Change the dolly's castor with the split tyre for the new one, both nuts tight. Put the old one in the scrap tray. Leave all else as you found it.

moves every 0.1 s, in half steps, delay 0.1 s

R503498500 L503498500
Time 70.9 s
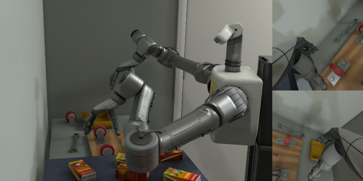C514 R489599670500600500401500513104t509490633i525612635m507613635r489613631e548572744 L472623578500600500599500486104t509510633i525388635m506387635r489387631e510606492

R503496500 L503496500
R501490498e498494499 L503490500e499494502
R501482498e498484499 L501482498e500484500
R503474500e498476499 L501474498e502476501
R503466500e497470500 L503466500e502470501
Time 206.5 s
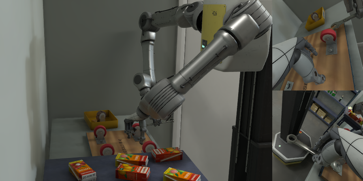C514 R529648675508600500539497408012t516537634i526565635m506565635r489546560e522523736 L504649624500600501569500428046t512492633i516406635m507453580r489456571e528573520

Rt501528488
Rt501528488
Rt501528488
Rt501528488
Rt501528488
R502500501500496500500t501528488 L503502500
R498502506501492498500t501528488 L503506500
R494508508503488497500t501528488 L503510497
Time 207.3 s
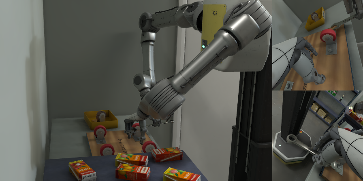C514 R529648675508600501540497409012t516537634i526565635m506565635r489546560e521523736 L504649624500600501569500428046t512492633i516406635m507453580r489456571e528573520

R494512508504486495500t501528488 L503514497
R493512502504490495500t501528488 L501518498
R493512496503494497500t501528488 L501518498
R492508491t501528488 L503516500
R490502487t501528488 L504518498t500499500
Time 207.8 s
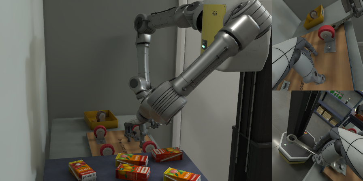C514 R526651676512599504549498413012t516537634i526565635m506565635r489546560e514526730 L504653624500600501569501428047t512493633i516407635m507453580r489456571e530576521

R489500485t501528488 L504520498
R487498487t501528489m500488495 L504524498
R487498484499506502500t501528489i497484494 Lt500498500
R490498481500512503500t501528489 Li501499500
R504498480502520501500t501528488
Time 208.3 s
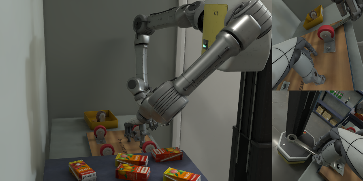C514 R524652673511599503546498411012t516537634i525565635m507565635r489546560e513527729 L504653624500600500569501427047t511493633i515407634m507453580r489456571e530576522

R511498478503526503500t501528488 Lt501497500
R512496476503530503500t501528488 Li502499501
R510496475506532502500t501528488 Lt501496500
R510498472507530501500t501529488i498485494
R509498471507530501500t501530488i498486495 Li502498501
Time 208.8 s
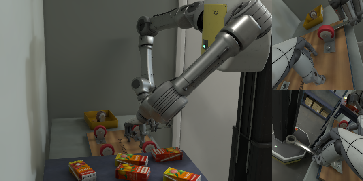C514 R526652667511599505522503402012t516535634i525563635m507564635r489546560e519529733 L504653624500600500569500427047t511493633i516407634m507453580r489456571e530576522

R506498471506528502500t501530488i498488495m499490495 Lt501495500
R505496473506526502500t501531488
R505496473506524502500t501531487m499491496
R503496471506524499500t501532487i498490496 Lt501494501
R500496472504522498500t502532487
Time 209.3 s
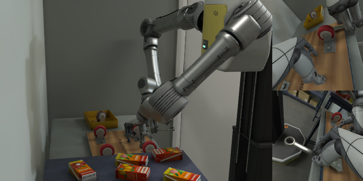C514 R527652661512599509497510401012t516533635i525561634m507562634r489546560e524533735 L504653624499600500569501428047t511493633i516407634m507453580r489456571e530576522

R500496474503520500500t502533487i499492497m499492497 Li502497501
R501496477502514501500t502533487m499493497 Lt501493500
R501496480502510501500t502533487 Lt501492500
Rt502533487
Rt502533487 Li503496500
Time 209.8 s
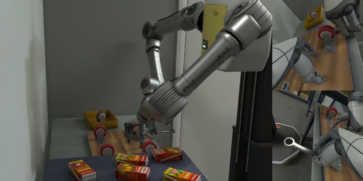C514 R526652658513599511483513402012t516533635i526560634m506562634r489546560e525536736 L504653624499600501569501428047t511494633i516408635m507453580r489456571e530576522

Rt502533487 Lt502492500
Rt502533487 Li503496500
Rt502533487 Lt502491500
R502496494494496501500t502533486
R501496498489492501500t502533486
R502498504483490502500t502534486
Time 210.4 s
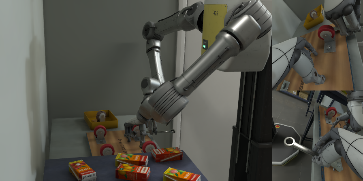C514 R527652658513599510484512402012t516533635i526560634m506562634r489546560e526536736 L504653624500600500569500428047t512493633i516406634m507453580r489456571e530576522

R505498509483488502500t502533487
R506498508486490501500t502533486i497490496 Lt501491500
R509498505t501531487i497488496m500490496 Li502497501
R510498503497498500500t501530487i497486495m500489495
R509500502t501530488
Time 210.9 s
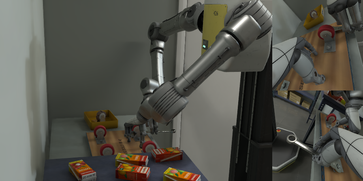C514 R527652660511599499492500400012t516537634i525565635m507565635r489546560e534537740 L504653624500600500569501428047t512492633i516406634m507453580r489456571e530576522

R507500501t501529488
Rt501529488 Lt502491500
Rt501529488
Rt501529488
Rt501529488 Lt502490500
R504498501t501529488
R507498501t501529488 Li502497500
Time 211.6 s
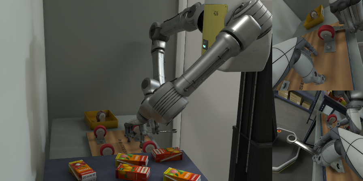C514 R529652660511599499492500400012t516537634i525564635m507565635r489546560e535537741 L504653624500600501569501428047t512492633i516406635m507453580r489456571e530576522

R512500502t501529488 Lt502490501
R516498503t501529488
R516492506t501529488
R513486503t501529488 Li502498501
R510478500t501529488
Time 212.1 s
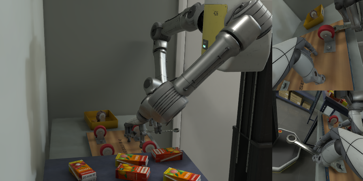C514 R532651661511599499492500400012t516537634i525565635m508565635r489546560e537536742 L504653624500600500569500428047t512492633i516406634m507453580r489456571e530576522

R506470499t501529488
R501456498500498500500t501529488
R501442496500496500500t501529488
R503424487498490499500t501529488
R506414477498482499500t501529488
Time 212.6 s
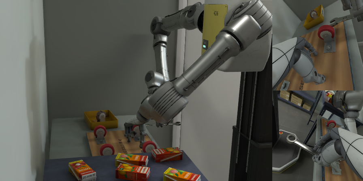C514 R533641660511599499493500400012t516537634i525565635m508565635r489546560e536528743 L504653624500600500569501428046t512493633i516407635m507453580r489456571e530576522

R509434464498472499500t501529488
R511468455498466499500t501529488 Lt502490500
R511520462498468499500t501529488
R509564471498474499500t501529488
R507582482498484499500t501529488 Lt501491501i501497500
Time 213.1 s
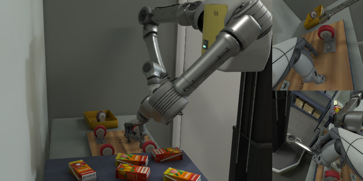C514 R536630652511599500517498402012t516537634i525565635m508565635r489546560e518518734 L504653624500600501569501428046t512492633i516406635m507453580r489456571e530576522

R504576493t501529488m498488494
R501554498500498500500t501529488
R501530498t501529488
R501512498t501529488
Rt501529488 Li502497500
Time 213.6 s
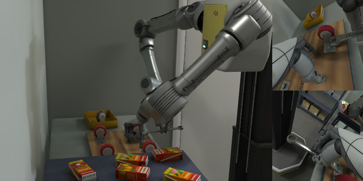C514 R536647649512599501525497403012t516537634i525565636m506565635r489546560e515533729 L504653624500600500569500428046t512492634i516407634m507453580r489456571e530575522

R500498500t501529488 Lt501492500
Rt501529488
Rt500529488
Rt500529488
R500500500t500529488
R497500500t500529488
Rt500529488 Lt501493500
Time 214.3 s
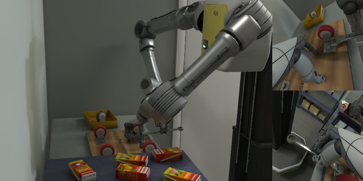C514 R536647649512599501525498403012t516537634i525565636m506565635r489546560e515534729 L504653624500600500569500428046t512492633i516406634m507453580r489456571e530575522

Rt500529488
Rt500529488 L504524498i502498501
Rt500529488
R503502500t500529488m500488495
R502506501t500529488
R500510500t500529488
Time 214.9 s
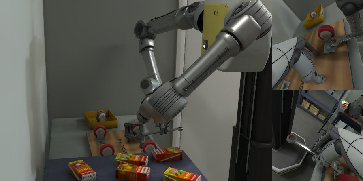C514 R536648649512599501525498403012t516537634i525565636m506565635r489546560e515534729 L504653624500600500569500428047t512493633i516406634m507453580r489456571e530576522

R500516500498498499500t500529488
R497518500498496499500t499529488
R493512502500494500500t499528488
R491506505500490500500t499528488
R488502508500484500500t499528488
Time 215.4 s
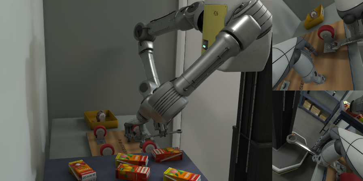C514 R535652650512599500529497404012t516537634i525565636m506565635r489546560e514537727 L504653624500600500569501428047t512493633i516407635m507453580r489456571e530576522

R485500509500484500500t499528488
R482500503500488500500t499528488
R485500496t499528488
R488498493t499528488
R492498488503504500500t499528488
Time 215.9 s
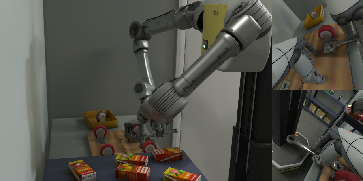C514 R531652650512599501538497408012t516537634i525565636m506565635r489546560e508534722 L504653624500600500569501428047t512493633i516407635m507453580r489456571e530576522

R498500483504512501500t499528488
R504500480504520501500t499528488
R506498477506526502500t499528488
R506498474507528504500t499529488
R506498471507530504500t499529488 Lt501492501
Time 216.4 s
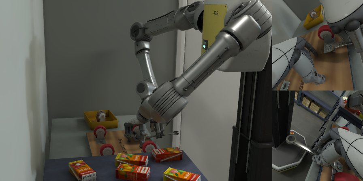C514 R531652645511599505520502402012t516536634i525563635m506564635r489546560e510537723 L504653624500600500569501428047t512493633i516407635m507453580r489456571e530576522

R504498470507530501500t499530488i498488495
R503498471507528501500t499530487m500490495 Li502497500
R500498472506524502500t499531487i499490496
R500498472504522501500t499532487i499491497m500492496
R500496472504522501500t499532487i499492497
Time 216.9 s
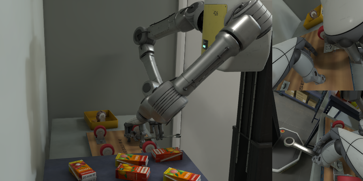C514 R532652640513599509496509401012t516533635i526560634m507562634r489546560e514543725 L504653624500600500569500428047t512493633i516407634m507453580r489456571e530576522

R497496472504522501500t499533487i498493498m499493497
R498496475503518500500t500533487
R498496477500512500500t500534487i498494498 Li502496501
R498496483500506500500t500534487
Rt500534486
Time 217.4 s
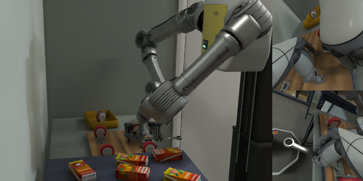C514 R532652637514598510482512402012t515532635i525560634m507562634r489546560e516547724 L504653624500600500569500428047t512493634i516407634m507453580r489456571e530575522

Rt500534486
Rt500534487
Rt500534487m500494498
R498498490496498502500t500534487
R499498494493494502500t500534487 Li503496500
R500496503487490503500t500534486 Lt501493500
R501496508483486502500t500535485m499494497
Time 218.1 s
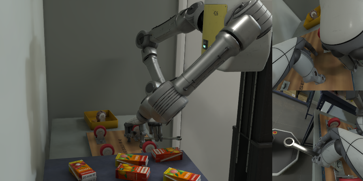C514 R532652637513599508484511402012t515532635i525560634m507562634r489546560e517547725 L504653624500600500569500428046t512493634i516407635m507453580r489456571e530576522

R504498511485486503500t500535486i499492497
R505500509490490502500t500532487i498490496m499491496
R508500506t499530487i498487495m499489495
R509500502498498499500t499529488 Li502497501
R508498499t499529488
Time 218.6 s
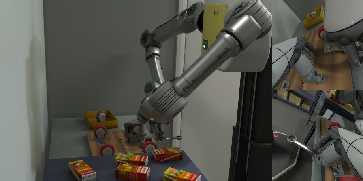C514 R533652639512599499493500400012t516537634i526565636m507565635r489546560e524547730 L504653624500600500569500428047t512492633i517406634m507453580r489456571e530576522

Rt499529488
Rt499529488
Rt499529488
Rt499529488
R502500501t499529488 L504520498
R504500501t499529488 L504514498
R509498502t499529488 L503500497t501494501
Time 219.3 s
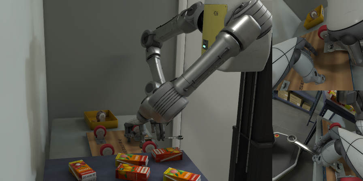C514 R534652639512599499493500400012t516537634i526565636m507565635r489546560e524547731 L504653624500600501569501428046t512492633i517406635m507453580r489456571e530576521

R516498503t499529488 L499484494e489482494
R519494502t499529488 L491468482t500497500i500499499
R520488501t499529488 L481460463t499503499i498502499
R514482499t499529488 L469458443t499505499i498503499
R507476498t499529488 L456456425
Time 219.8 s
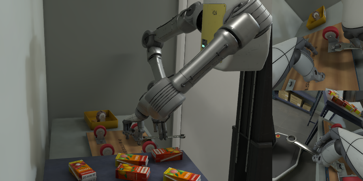C514 R537651640512599499493500400012t516537634i526565636m507565635r489546560e526547732 L501648620500600501569500428042t512487634i518404634m507453580r489456571e528571517

R493472489t499529488 L448454415
R478472477499500502500t499529488 L446452414498500499500e478424435
R461476460497500500500t499529488 L450456420e480424442
R442480444t499528488 L455462429
R428488433499498502500t499528488 L465470445
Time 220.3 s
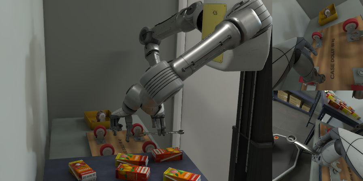C514 R531644633512599498493498400012t516537634i526565636m507565635r489546560e517542727 L486635597500600500569500428045t512491633i516406634m507453580r489456571e523551496

R422494425497498503500t499528488m499487494 L481480466
R422500422t499528488 L494490482
R422506425497500503500t499528488
R430516431496500505500t499528488
R441526443t499528488
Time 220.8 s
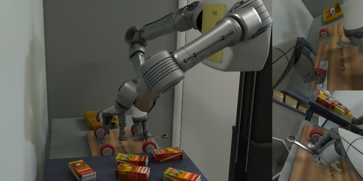C514 R509644614510599496494496400012t516537634i526565636m507565635r489546560e501544708 L482631590500600500569500428045t512491633i516406634m507453580r489456571e523547493

R458530457t499528488
R476530475499500502500t499528488
R490524490t499528488
R500516497t499528488
R503510500499500502500t499528488
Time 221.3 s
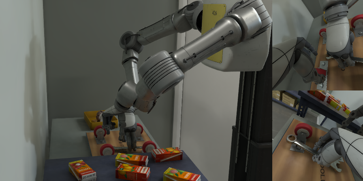C514 R501652605510599495495495400012t516537634i526565636m507565635r489546560e498549701 L482631590500600500569500428045t512491633i516406634m507453580r489456571e523547493

R503506500t499528488
R503504500t499528488
Rt499528488
Rt499528488
Rt499528488
Rt499528488
Rt499515495i499493497m500494497
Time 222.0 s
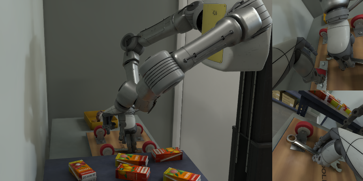C514 R501653605509599494495494400012t516537634i526565636m507565635r489546560e499550701 L482631590500600500569500428045t512491633i516406634m507453580r489456571e523547493

Rt500499500i500499500m500499500
Ri500501500m500501500
Rt500499500
Ri500501500m500501500
Rt500499500i500501500m500501500
Rt499495500i500505500m500505500r500500501
Rt499493500i499506499m500506500r500498505
Rt499492501i499504500m500507500r500497507
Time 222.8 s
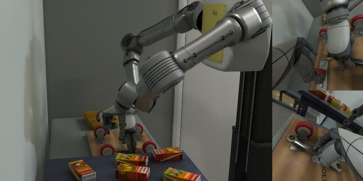C514 R501653605509599494495495400016t516535633i526568636m507568635r489546560e499550701 L482631590500600500569500428045t512491633i516406634m507453580r489456571e523547493

R502502501t499492502r500497507
R502498501t499492501i500499500r500499506 L501498496
R500494503t499497501r500500505 L499496489
R502486501500494500500t500497501m500497500 L497490472
R503476500500486500500t500501500 L495482449
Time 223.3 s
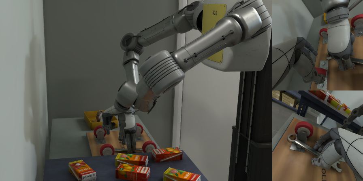C514 R501652606509599494495495400028t515528634i526571635m507575635r489543571e498549701 L482631589500600500569500428045t512491633i516406634m507453580r489456571e524545491

R503472500500472503500t500501500 L495476428
R503476497500456503500 L493472411e520446444
R503484497500446503500t500501500 L489470403e522434443
R503488497500440503500e449446417 L488468402e526436446
R501492498500438503500 L489472410
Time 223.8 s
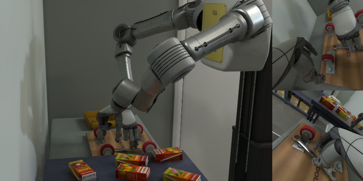C514 R501647605508600496526494403025t515529634i526571635m507572635r489543571e488537691 L479625570500600500569500428045t512491633i516406634m507453580r489456571e529535479

R502494501500438503500 L491472423
R502494501499438502500 L496480442
R503494500499436502500 L497488466
R503494500499436502500e488496430 L500494484
R502496501499438502500e495510447
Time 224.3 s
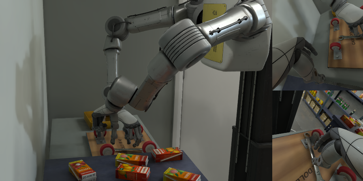C514 R501646605506600499574494433025t515530634i526571635m507571635r489543571e480528671 L477619551500600500569500428045t512491633i516406634m507453580r489456571e535523469

R503498503499438502500e500522459 L502498501
R504498501497438500500e502524460
R503498503497438500500
R502498501497438500500e502514450
R501498498497436500500
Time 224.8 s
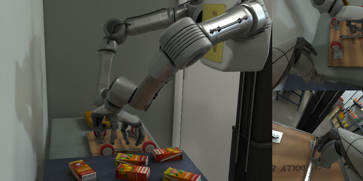C514 R501645606505600498599495491025t515530634i526571635m507571635r489543571e480531657 L477619550500600500569500428045t512491633i516406634m507453580r489456571e535523469

R503500500497438500500e503510440
R502500501497438500500
R502500501498438499500e506508448
R502500501498438499500e508512452
R504500501498438499500
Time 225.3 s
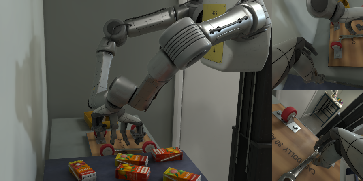C514 R501645605507600498590495543025t515530634i526571635m507571635r489543571e480532646 L477619550500600500569500428045t512491633i516406634m507453580r489456571e535523469

R503500500497436500500
R501502498498436499500
R503502500500438497500e512510461
R502502501497438497500
R500506503497440497500e510508472
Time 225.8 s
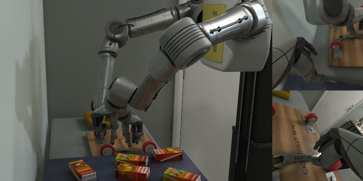C514 R501646605510600501546495589025t515530634i526571635m507571635r489543571e483531632 L477619550500600500569500428045t512491633i516406634m507453580r489456571e535523469

R503508503500444497500e511518478
R504508501501454498500e509526492
R503508500500468500500e507528504
R502506501500482500500e505520507
hold
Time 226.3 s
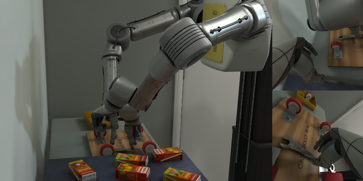C514 R501648605511599504505496600025t515530634i526571635m507571635r489543571e485536631 L477619550500600500569500428045t512491633i516406634m507453580r489456571e535523469

hold
hold
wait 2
L502498504
R503498503 L503498505
L503498505
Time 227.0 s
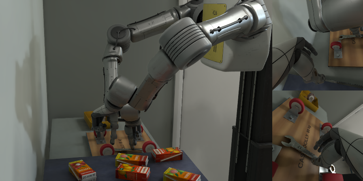C514 R501648605511599504504495600025t515530634i526571635m507571635r489543571e485536631 L477619550500600500569500428045t512491633i516406634m507453580r489456571e535523469

hold
hold
R500504503500498500500
R502508501e504518508
R502512501500498500500e505526512
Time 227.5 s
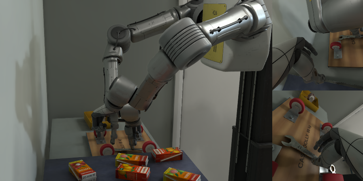C514 R501649605511599505503495600025t515530634i526571635m507571635r489543571e485537630 L477619551500600500569500428045t512491633i516406634m507453580r489456571e535523469

R499514502e508526506
R502514501e507520501
R502514501e506514499
R502510501e504512498
R502504501
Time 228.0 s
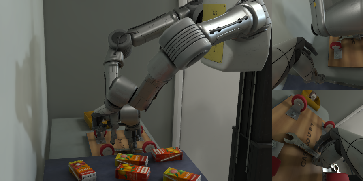C514 R501653605511599505503495600025t515530634i526571635m507571635r489543571e486542632 L477619551500600500569500428045t512491633i516406634m507453580r489456571e535523469

R502504504
Rt500501500i500499500m500499500
Rt501504500i500496500m500496500
hold
Ri500495500m500495500
